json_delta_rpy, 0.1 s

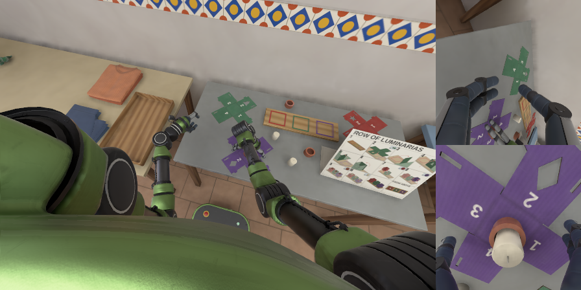R 515 -50 23, 1 0 -100, 3 100 0, 126, tips 0 -92 134, 12 91 135, -12 92 135. L 552 274 173, 73 -22 -65, 58 -30 76, 33, tips 0 26 146, 12 -24 146, -12 -24 146. Base. Camera 93 18 908, 43 12 -90, 27 -96 0

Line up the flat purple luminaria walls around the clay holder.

{}
